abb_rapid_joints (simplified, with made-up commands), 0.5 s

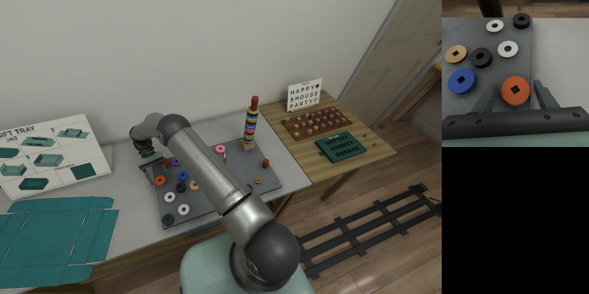R joints -19 76 13 58 0 89 17, 489 255 42, -69 -12 -71, -17 99 0, 64. Torso joints 583. Base. Head -19 52. Camera 3 125 817, 58 -20 -79, -33 -94 0
MoveAbsJ [-18.9,76.1,12.7,57.9,-0.5,89.4,17.1], v10, fine, tool0;
g_MoveTo 64.4;
Set_torso [582.7];
Set_base [0.0,0.0,0.0];
Set_head [-19.2,52.1];

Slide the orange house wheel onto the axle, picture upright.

MoveAbsJ [-18.9,76.2,12.6,58.0,-0.5,89.2,17.1], v10, fine, tool0;
g_MoveTo 40.4;
Set_base [0.0,-0.1,0.0];
Set_head [-19.4,52.0];
